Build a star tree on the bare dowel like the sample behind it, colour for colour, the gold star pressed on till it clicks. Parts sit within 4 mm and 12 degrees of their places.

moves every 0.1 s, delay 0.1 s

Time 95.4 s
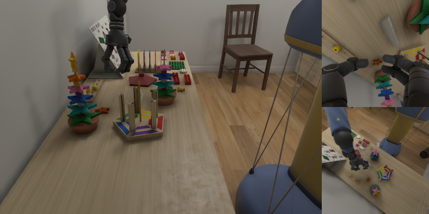C529 R449598495495595468579484440029t500473658i515525660m485525660e526470592

R458517525492497504500t500501500i500499500m500499500e498525500
R459518523493497504500t500502500i500498499m500498499e495524494
R463518520494498503500t500500501i500500501m500501500
R472514514496499502500
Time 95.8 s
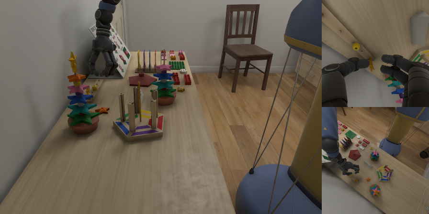C529 R430606504494590457582480446026t500475658i515523659m485523659e524479590

R483513509
R491510504
R498509501
R501505500
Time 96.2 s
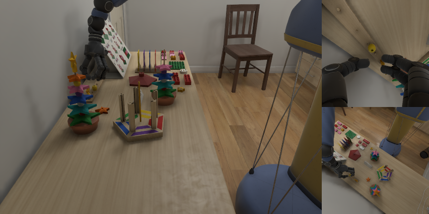C529 R423613508493589455583480447027t500475658i515524661m485524660e523484587

hold
hold
hold
hold
R501506499
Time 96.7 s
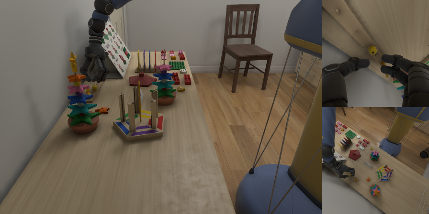C529 R423614508493589455583480447027t500475658i515524661m485524660e523484587

R500514499
R500517499500500501500
R501515499t500504500i500495499m500496500
R501510499t500510500m500489500
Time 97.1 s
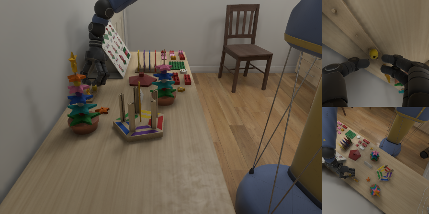C529 R423620508492589455583481447027t500475658i515524661m485524660e522489585

R502506500t500510500i500495499
R502502500t500503500i500495500m500495500
Rt500497500i500499500m500501500
R501499499t500498499i500497499m500501500
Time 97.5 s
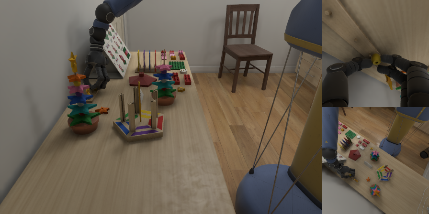C529 R423623508492589455583481447013t500481659i515520661m485515660e522490585

Rt500501498m500500499
hold
Rt500504498i500497499m500497499
Rt500503499
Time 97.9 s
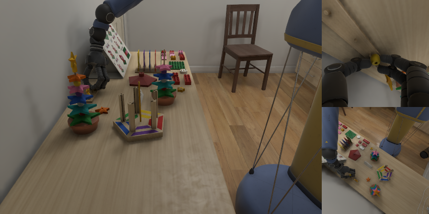C529 R423623508492589455583481447014t500480658i515519660m485516659e522490585

hold
R501496499i500496499
R501489499t500503499
R503480499
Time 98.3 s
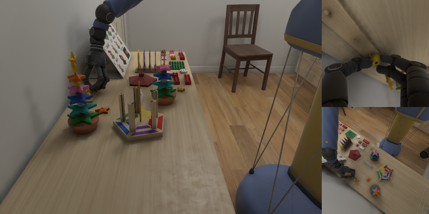C529 R423623508492589455583481447013t500481658i515519660m485513659e522490585

R510471498m500499500
R519465496
R528463493500499500500e510477519
R536464490500498499500
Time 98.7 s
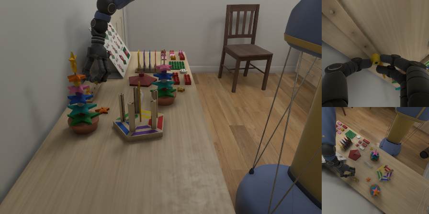C529 R428610507491589455583481447012t500481658i515519660m485513658e526480594

R540466489i500495498
R542468490500498499500
R543470489
R543469488500498499500e514486519
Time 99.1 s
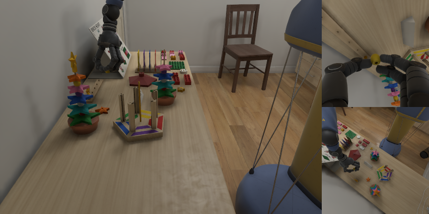C529 R445596502492589455584482449012t500481658i515519660m485512658e534472606

R542469489e514484517
R542468489500498499500e514486516
R542468488e514488516
R541467488500498499500e513489514
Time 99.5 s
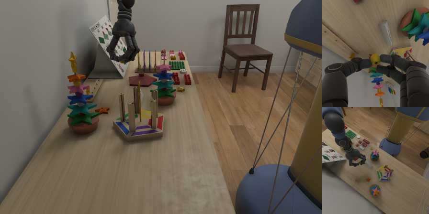C529 R464582498493589455585482450012t500481658i515519660m485512658e541465614

R541467487e512489512
R542468486500498498500e511490511
R543471484e510491510
R544476484e509494509
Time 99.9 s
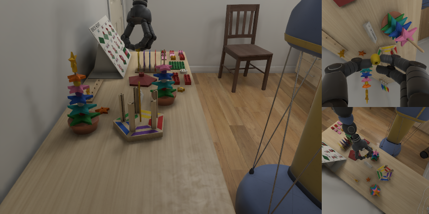C529 R482568493494589455586481452012t500481658i515519660m485512658e547459619

R544482484e508496509
R542486485e506496506
R533493489e504500505
R522498492e502500503
